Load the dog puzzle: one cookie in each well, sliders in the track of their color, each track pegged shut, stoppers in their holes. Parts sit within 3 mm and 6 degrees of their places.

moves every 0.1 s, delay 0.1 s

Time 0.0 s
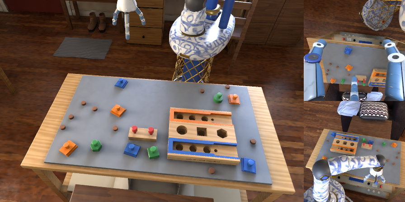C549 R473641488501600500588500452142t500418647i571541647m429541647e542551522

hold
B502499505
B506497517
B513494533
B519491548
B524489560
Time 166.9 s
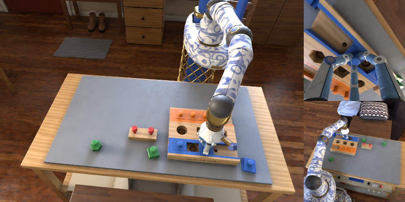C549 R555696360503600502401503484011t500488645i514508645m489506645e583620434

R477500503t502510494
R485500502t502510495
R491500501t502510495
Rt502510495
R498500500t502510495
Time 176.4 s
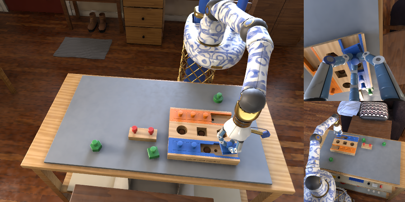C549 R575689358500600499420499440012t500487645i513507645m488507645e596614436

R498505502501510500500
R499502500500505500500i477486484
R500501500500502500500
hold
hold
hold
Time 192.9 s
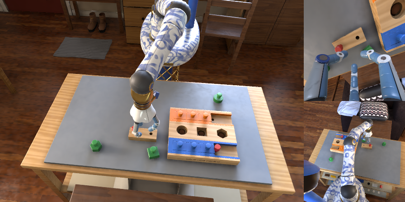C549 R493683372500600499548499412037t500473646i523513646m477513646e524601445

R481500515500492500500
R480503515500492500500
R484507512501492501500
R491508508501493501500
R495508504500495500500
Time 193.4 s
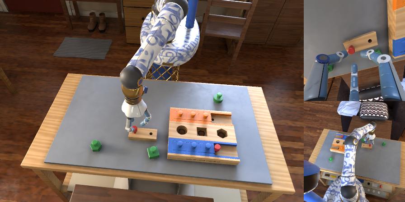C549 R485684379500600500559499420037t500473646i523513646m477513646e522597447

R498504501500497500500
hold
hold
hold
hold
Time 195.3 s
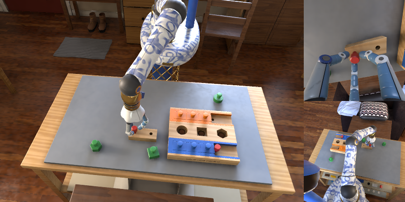C549 R483694380500600500564500423025t500480647i518510647m482510647e521600445

Rt500505498i494497497m506496497
Rt500514494i485491492m516492492
Rt500521490i476486485m525486485
Rt500521489i475485483m525485483
hold
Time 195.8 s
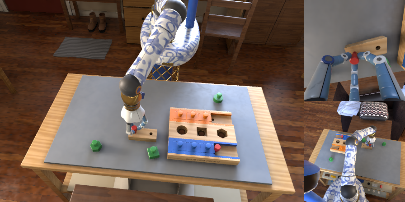C549 R483694380500600500564500423018t500484646i515508645m485509646e521600445

Ri476486484
hold
R500497500
R500493500
R500487500
R501483500e504493504
R505477501e508490505
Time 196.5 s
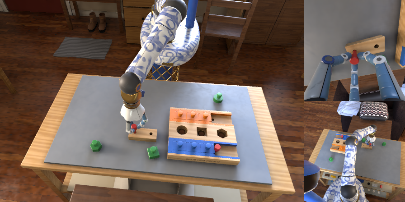C549 R483691380500600500564500423018t500484646i515508645m485509646e521599446

R513472503
R526471505
R539474508500499500500
R547480509
R549485510501499500500
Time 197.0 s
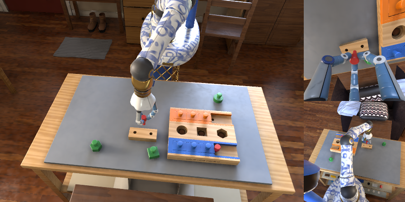C549 R496677383500600499564499423018t500484646i515508645m485509646e529590451

R550489509501499500500e530489516
R551491509
R552493509501499500500
R551493509
R551494510501499500500
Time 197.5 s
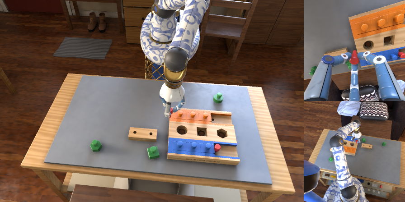C549 R522672388499600500565500424018t500484646i515508645m485509646e543582461

R552495510e524496516
R552497510500499500500e525499515
R551499509e523501514
R551503509500499499500e521503512
R551509510
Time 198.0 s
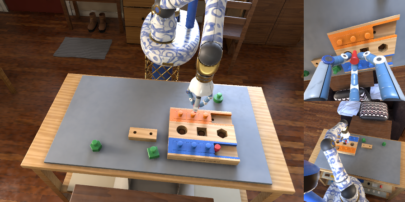C549 R549671393499600500566501425018t500484646i515508645m485509646e556581469

R547518509501499500500
R541525507501498500500
R528528505
R516527503
R506521501
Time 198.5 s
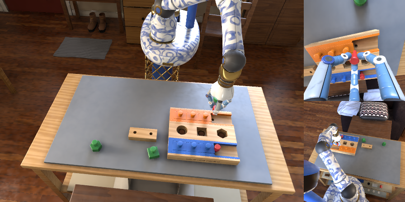C549 R570682397499600501568502427018t500484646i515508645m485509646e565586472

R502514500
R500506500
R499501500499499500500
hold
hold
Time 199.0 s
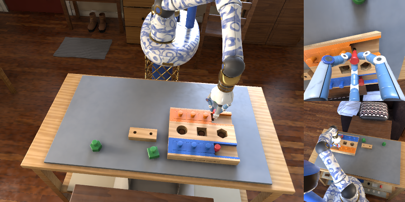C549 R570687397499600500568501427018t500484646i515508645m485509646e567589471

hold
R500504500501500501500
R499507500502500502500
R499509500
R499507500
R500507500
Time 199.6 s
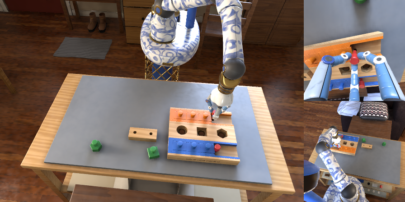C549 R570689397497600502568503427018t500484646i515508645m485509646e567591470

R500508500e504506499
R500510500
R500511500
R499508500
hold
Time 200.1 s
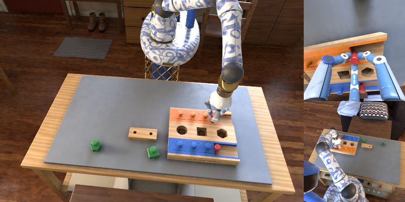C549 R570694397497600502568503427018t500484646i515508645m485509646e568594469

hold
hold
R500499500t500510495i487492493m513492493
Rt500501500i499500500m501500500
R500498500t500499500i501500500m499500500
R500498500t500499500i501501500m499501500
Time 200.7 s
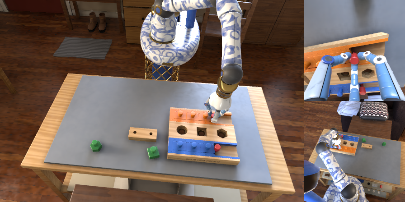C549 R570695397497600502568503427020t500482646i516509646m484510646e568594468

Rt500498499i501501499m499501499
Rt500498499i502501499m498501499
Rt500495500i505502500m496502500
Ri504502501
Rm497501501
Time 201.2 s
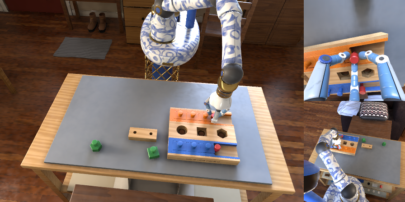C549 R570694397497600502568503427029t500478646i519511646m481511646e568594469

R500499500t500496501i503502501m496502501
R500496500
R500491500
R500485500t500499500
R501482504500499500500
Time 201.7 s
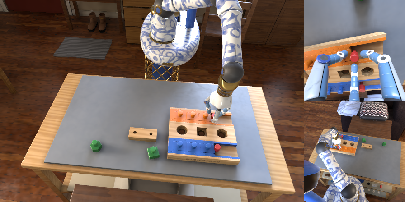C549 R570692397497600502569503427037t500473647i523513647m477513647e568593469

R506485515500497500500
R512491529500494499500
R518496542500492499500e509477531
R520500549500492499500e510478535
R522503552500491499500
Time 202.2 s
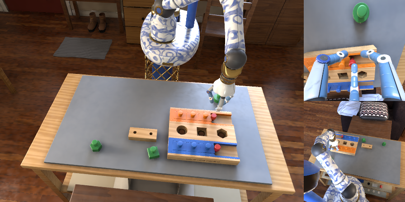C549 R576687411498600501575502434038t500473647i523513647m477514647e569584478

R521505549500491499500
R517507540500491500500
R513509530500491500500
R508509518501493500500
R503507509501495499500
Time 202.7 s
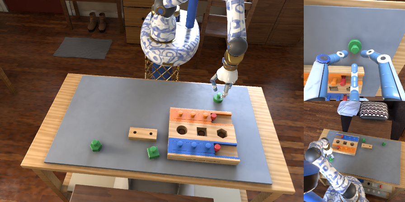C549 R584691432500600500585500447038t500473647i523513647m477514647e571575493

R501504503
R500501501
hold
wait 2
R499506500
R498512500t500501500i499500500m501499500
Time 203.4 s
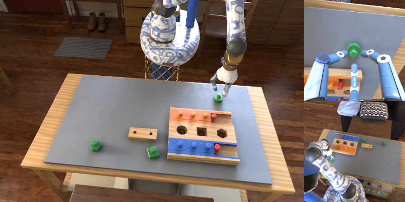C549 R585692433500600500586500449038t500473647i523513647m477514647e571575493

R499516500t500504499i495497498m505497498
R500516500t500503500i498499500m502499500e507510496
R499513500t500507500i494497500m506497500
R500508501t500511501i491495501m509495501
R499504500t500504499i497498499m503498499
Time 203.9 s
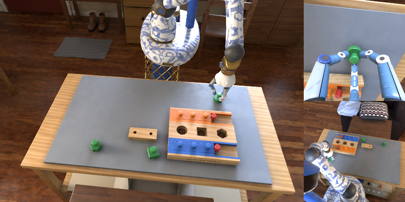C549 R584699433500600500586500449027t500479647i518511647m481511647e574579490

R500501500t500510495i487492493m513492493
Rt500518491i478487486m522487486
Rt500521489i475485483m525485483
Ri476487484m524486484
hold
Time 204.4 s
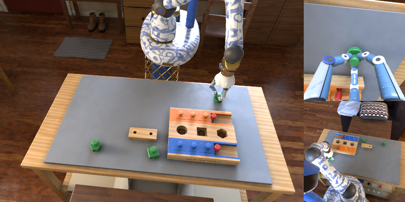C549 R584700433500600500586500449012t500486645i512507645m488507645e574580490

R500498500
R500494500i477486484
R498488499
R493485494
R487483488
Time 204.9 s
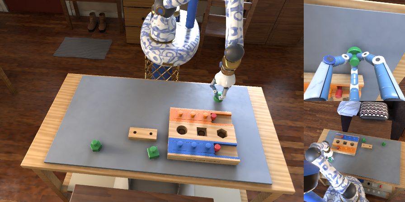C549 R584698433500600500586500449012t500487645i512507645m488507645e573578491

R479481478500499501500
R471481471
R466480466500499500500
R463480464500499500500e484500480
R462480463e485503479
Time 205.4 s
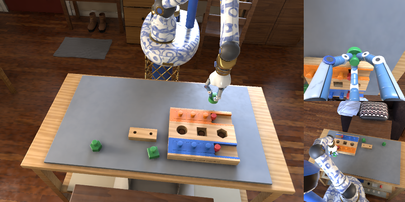C549 R572688421500600500587500450012t500487645i512507645m488507645e566575485

R462480462500498501500e484505477
R461480461e482506476
R461482461e481509474
R461487462500499500500e481512473
R460492461
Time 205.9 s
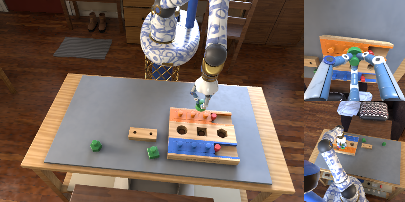C549 R553678401499600501588501452012t500487645i512507645m488507645e557578473

R461503462500499500500
R465514466500499501500
R476523475499498501500
R486527486
R495523495499499500500
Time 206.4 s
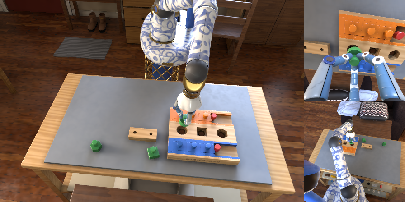C549 R535681383499600502589502454012t500487645i512507645m488507645e547590457

R499515498
R501507499
R501502500
Ri476487484m525487483
hold
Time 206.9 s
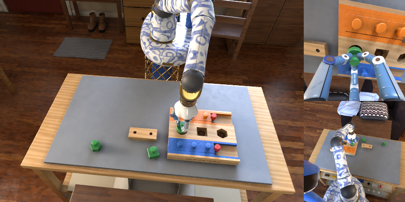C549 R533688381499600501589502455012t500487645i512507645m488507645e546594454

hold
R501502501500500499500
R502505501
R501506501
R500507501
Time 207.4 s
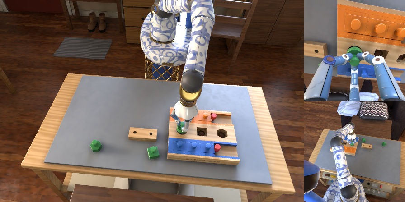C549 R534689381500600501589501455012t500487645i512507645m488507645e546594454

R500509501
R500511501
R500508500
hold
hold
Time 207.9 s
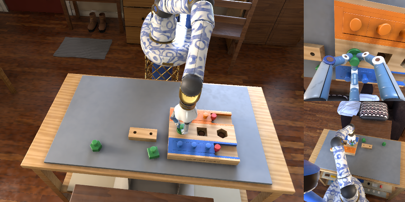C549 R534694382500600501589501455012t500487645i512507645m488507645e546595453

R500500500t500514493i481490489m519489489
Rt500505498i493496497m507496497
R500499500t500499500i501500500m500501500
R500499500t500499500i501501500m499501500
R500499500t500499499i501501499m499501499
Rt500498499i501501499m499501499
Rt500494500i505503500m495503500
Rt500492501i507504501m493504501
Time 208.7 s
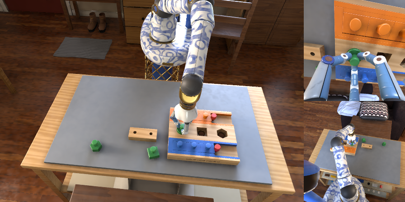C549 R534693382500600501589501455017t500484645i514508645m485509645e546595453

hold
hold
R500496500t500497501i503502501m497501501e503499502
R500492500e503497503
R500486501t500498500i502501500e501494504
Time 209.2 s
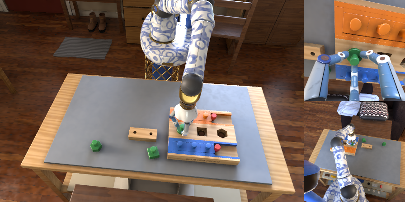C549 R534693381500600501589501455034t500475646i521512646m478513646e546595453

R499483500500500499500e498492504
R492482495499500499500t500499500
R484484488
R474489481499500500500
R466496475498501501500
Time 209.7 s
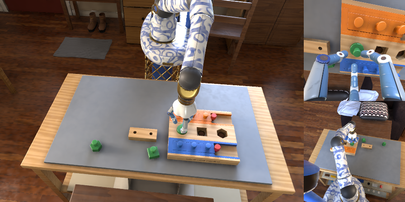C549 R530684378500600500589500455037t500473647i523514646m477513647e542594452

R462501472
R462504472498500500500
R463507473497500500500
R465510474497500500500
R472513479497500500500
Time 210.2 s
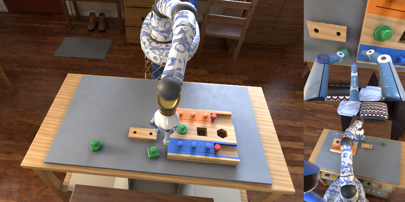C549 R513685365500600498589499454037t500473647i523513646m477513647e529605445

R480515485497500500500
R489512491
R495509496
R498505498499500500500
hold
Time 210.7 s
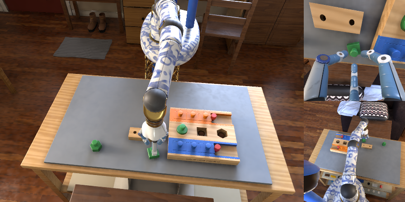C549 R503692358500600495589498454037t500473647i523513646m477513647e519617440

R500500500
hold
hold
hold
R500505500
R500511500t500502500i499499500m501500500
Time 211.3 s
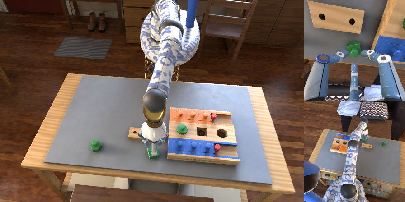C549 R503692358500600494589498454037t500473647i523513646m477513647e519616441

R500516500t500504499i496498499m505497498
R500516500t500502500i499499500m502499500
R500512500t500506500i495497500m506497500
R500508500t500511501i491495501m509495501
Ri491494500m509495500
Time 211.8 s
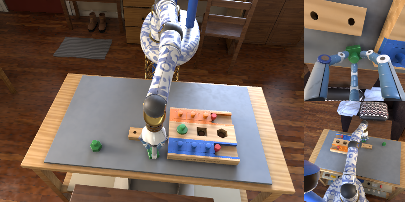C549 R503699358500600494589498454030t500477646i520512646m480511646e519620440

R500501500t500505498i494496497m507496497
Rt500511494i486492492m515491491
Rt500515491i481489488m520488487
Rt500512493i484491491m516491490
Rt500512494m516491490
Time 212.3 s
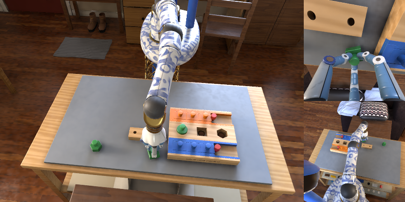C549 R503700358500600494589498454013t500486646i513507645m488507646e519621440

Rt500512494i484491491
hold
R500499500i484491490
R500494500
R500488501
R503481502500502500500
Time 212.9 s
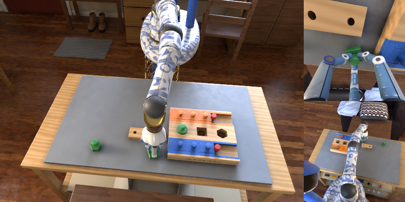C549 R503699358500600494589498454013t500486645i513507645m488507646e519620440

R508477503500504500500
R518472507501506500500e519478506
R528471512502507500500e526473510
R539473516502507499500t500513493i483491489m517489488e533471513
R545477518501507499500t500515492i481489488m520488487
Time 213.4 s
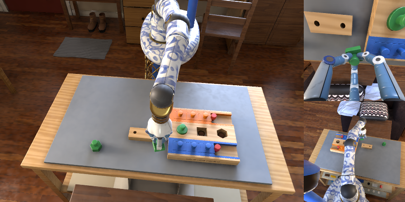C549 R510687361499600495585498448013t500486645i513507645m488507646e526609443

R548481519501507500500t500517490i478488485m522487484
R550485520502507500500t500518490m523487484
R550489520502507499500i478487484
R549493520502507499500
R549501520502507500500t500515492i480489487m520488486
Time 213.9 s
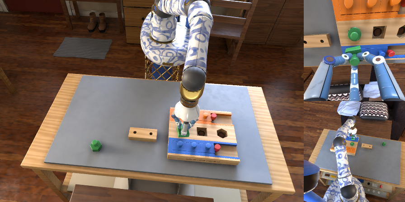C549 R535678371500600497578498437012t500486645i513507645m488507645e544596452

R546510518502507500500t500513493i483490489m518489488
R533520513502506499500t500512494i485491491m516490490e520508506
R519525508502506499500
R508521503501505500500
R504514501501504500500
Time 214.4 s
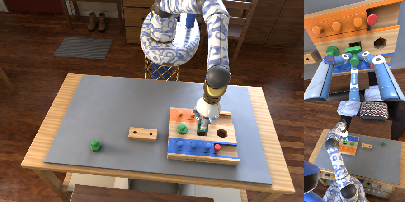C549 R554684379500600500569500428012t500486645i513507645m488507645e555597457

R501506500
hold
hold
hold
hold
R499503500
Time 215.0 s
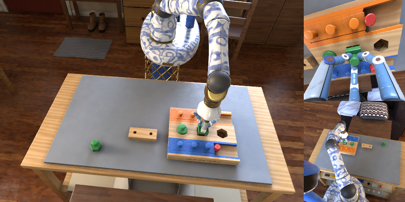C549 R555688379500600500567500426012t500486645i513507645m488507645e556599456

R499506500500501500500
R499507500
R500507500
R500509500
R500510500
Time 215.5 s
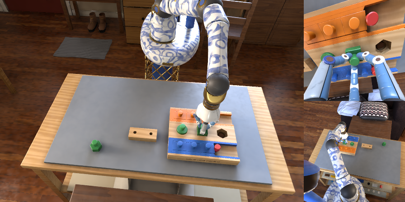C549 R555691379500600501566501425012t500486645i513507645m488507645e556600456

R500507500
hold
Ri483491489m517489489
hold
Rt500511495i486492492m514491492
Rt500504499i495497498m505497498
R500500500t500499500i501500500m500501500
Rt500499500i501501500m499501500
R500499500t500498500i501501500m499501500
Rt500498500i502501500m498501500
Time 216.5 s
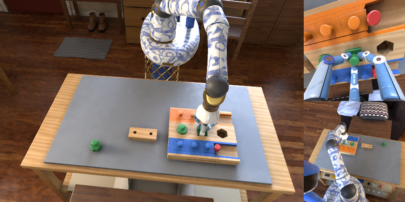C549 R555693379500600500566500425017t500484646i515508646m486508646e556602455

Rt500494500i505503500m494503500
Rt500493500i506504500m493504500
hold
Ri503502501
R499499500t500496501i503502501m497502501
R499496500
